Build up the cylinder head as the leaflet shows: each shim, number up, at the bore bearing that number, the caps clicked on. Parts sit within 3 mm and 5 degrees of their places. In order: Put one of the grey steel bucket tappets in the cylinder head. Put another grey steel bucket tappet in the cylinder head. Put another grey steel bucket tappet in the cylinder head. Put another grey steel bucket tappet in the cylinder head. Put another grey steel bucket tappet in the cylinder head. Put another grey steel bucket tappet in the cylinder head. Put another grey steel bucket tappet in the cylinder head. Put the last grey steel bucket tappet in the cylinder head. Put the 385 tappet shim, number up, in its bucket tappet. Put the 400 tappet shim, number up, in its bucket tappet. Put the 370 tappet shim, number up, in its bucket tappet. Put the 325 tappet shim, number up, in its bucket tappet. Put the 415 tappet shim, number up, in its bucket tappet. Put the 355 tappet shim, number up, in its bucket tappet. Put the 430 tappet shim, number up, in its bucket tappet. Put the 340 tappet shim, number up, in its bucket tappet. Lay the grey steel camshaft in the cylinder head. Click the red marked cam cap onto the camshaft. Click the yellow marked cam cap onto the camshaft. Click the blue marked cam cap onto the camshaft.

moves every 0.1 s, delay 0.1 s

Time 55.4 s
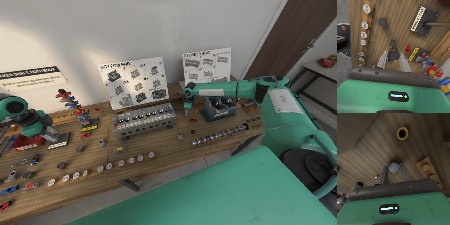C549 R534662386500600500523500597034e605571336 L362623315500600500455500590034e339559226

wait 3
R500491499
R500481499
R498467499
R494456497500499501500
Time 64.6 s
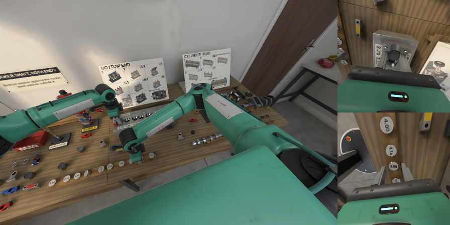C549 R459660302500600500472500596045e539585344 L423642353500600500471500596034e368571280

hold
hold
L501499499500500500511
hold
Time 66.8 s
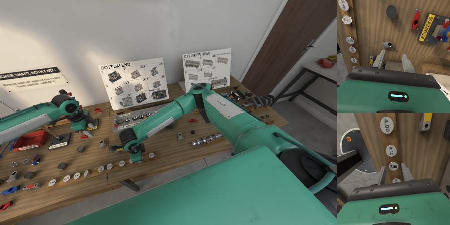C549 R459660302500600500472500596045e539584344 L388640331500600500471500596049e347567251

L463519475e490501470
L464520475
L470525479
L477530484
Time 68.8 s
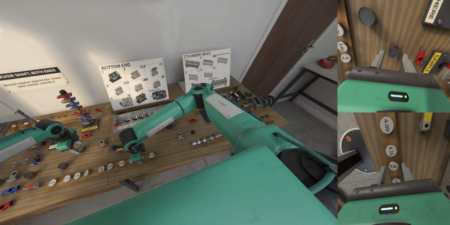C549 R459660303500600500472500596045e539585344 L366661317500600500471500596053e342573234

L500507500
L501504500
hold
hold
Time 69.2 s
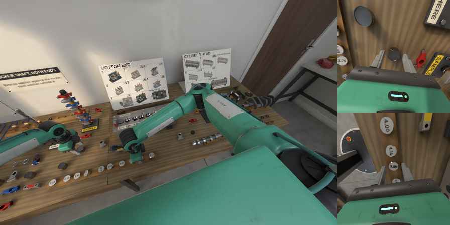C549 R459660303500600500472500596045e539585344 L366665318500600500471500596053e343574235

L501499499500500500497
hold
hold
L501498499500500500472
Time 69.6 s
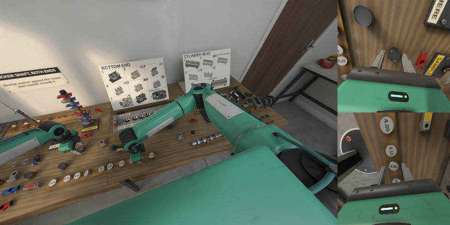C549 R459660303500600500472500596045e539585344 L366665318500600500471500596050e343574235

hold
hold
hold
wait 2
L501491500
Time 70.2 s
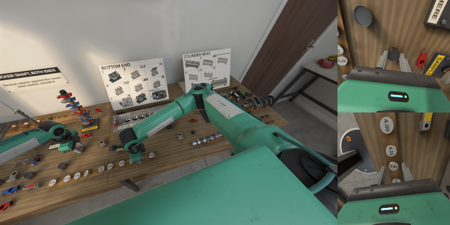C549 R459660303500600500472500596045e539585344 L366665317500600500471500596034e343574235

L501481500
L503467501e497485498
L508456503
L519455509
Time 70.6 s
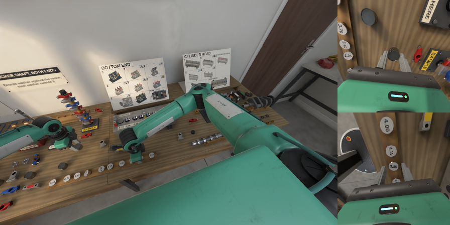C549 R459660303500600500472500596045e540584344 L367654318500600501471500596034e342570234

L530461516
L536466520
L537468521
L538468521e510491532
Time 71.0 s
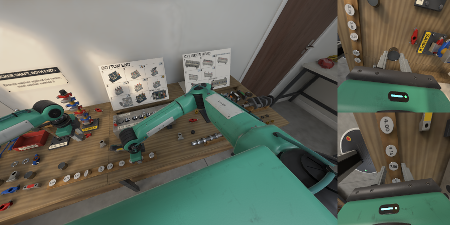C549 R459660303500600500472500596045e539584344 L380638325500600500471500596034e343566240

L539469521e512489534
L540472522
L542477523
L544483524
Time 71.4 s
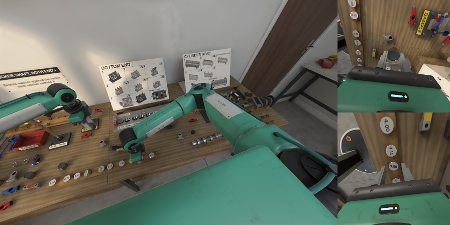C549 R459660302500600500472500596045e539584344 L397626335500600500471500596034e348562254

L545488525
L545494526e526498539
L545500526e530499540
L544506524
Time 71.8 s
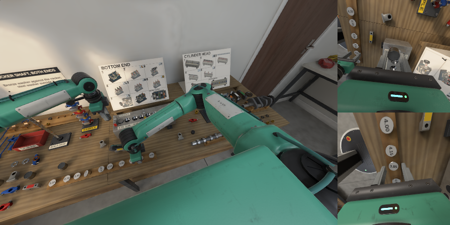C549 R459660302500600500472500596045e539584344 L416622346501600500471500596034e359561271

L541510522
L531509517
L519506510
L509502504
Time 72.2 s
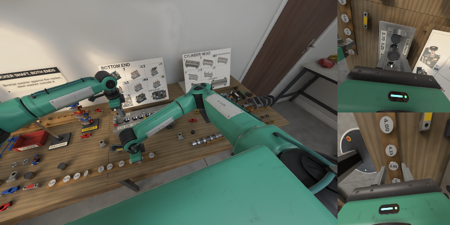C549 R459660302500600500472500596045e539584344 L431626355500600500471500596034e371563284

hold
hold
hold
hold
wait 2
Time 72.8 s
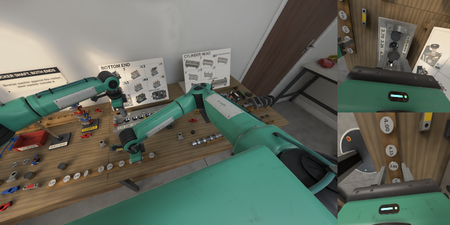C549 R459660302500600500472500596045e539584344 L433627356501600500471500596034e372564286

L500499498
hold
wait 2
L501507500
L501517500
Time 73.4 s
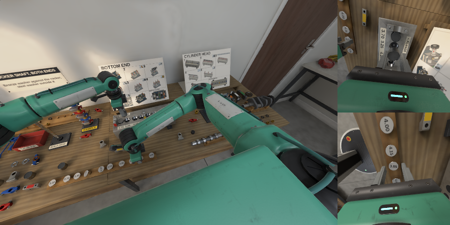C549 R459660302500600500472500596045e539584344 L433627356501600500471500596034e372564285

L501525499e504512502
L501528499e504512502
L501523499
L501516499
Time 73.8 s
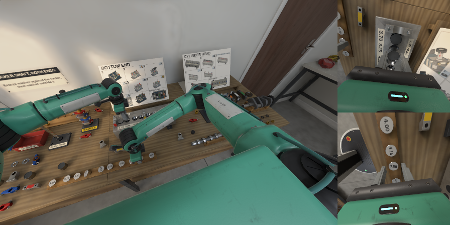C549 R459660302500600500472500596045e539584344 L433637356501600500471500596034e373568286

L501510500
L501510499
L501505499
hold
